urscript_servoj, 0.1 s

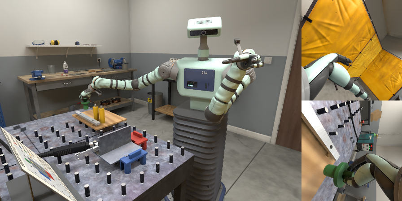R joints -4 61 36 71 42 -71 8, 287 -834 925, -33 -54 -78, 85 -52 -1, 17, tips 13 24 104, 18 53 105, 4 55 106. L joints 61 -10 30 134 21 -106 97, 532 258 1267, 88 -46 -8, -47 -88 -5, 81, tips 13 10 103, 18 -89 104, 3 -89 105. Torso joints 250. Base. Camera 1181 337 1313, -81 -51 -28, -53 85 -1
servoj([-0.0686, 1.0654, 0.6347, 1.2476, 0.7329, -1.2345, 0.1378]) # right
rq_move(201) # right
set_thumb([0.013, 0.024, 0.104]) # right
set_index([0.018, 0.053, 0.105]) # right
set_middle([0.004, 0.055, 0.106]) # right
servoj([1.0625, -0.1781, 0.5199, 2.3469, 0.3637, -1.8582, 1.6891]) # left
rq_move(0) # left
set_thumb([0.013, 0.010, 0.103]) # left
set_index([0.018, -0.089, 0.104]) # left
set_middle([0.003, -0.089, 0.105]) # left
set_torso([0.250])
set_base([0.000, 0.000, 0.0000])

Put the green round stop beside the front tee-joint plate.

servoj([-0.0653, 1.0602, 0.6295, 1.2830, 0.7398, -1.2615, 0.1491]) # right
rq_move(248) # right
set_thumb([0.014, 0.037, 0.100]) # right
set_index([0.018, 0.045, 0.102]) # right
set_middle([0.004, 0.050, 0.104]) # right
servoj([1.0622, -0.1774, 0.5215, 2.3466, 0.3653, -1.8580, 1.6889]) # left
set_base([0.000, 0.000, -0.0001])
